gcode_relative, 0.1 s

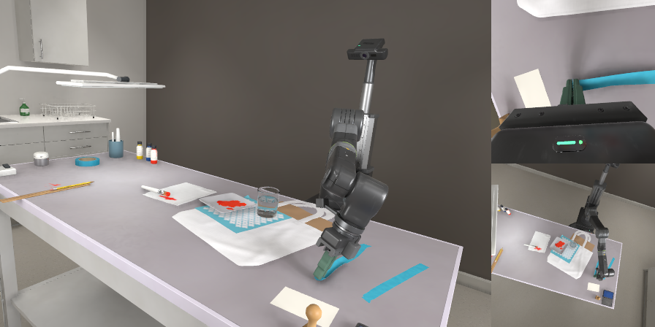R 758 234 22, 16 -30 -94, -97 13 -21, 1. Camera 1458 490 450, -79 -57 -23, -59 80 7

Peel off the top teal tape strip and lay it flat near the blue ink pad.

G91 G1 X-0.7 Y0.6 Z-1.3 A0.0 B0.0 C0.0 S0.0
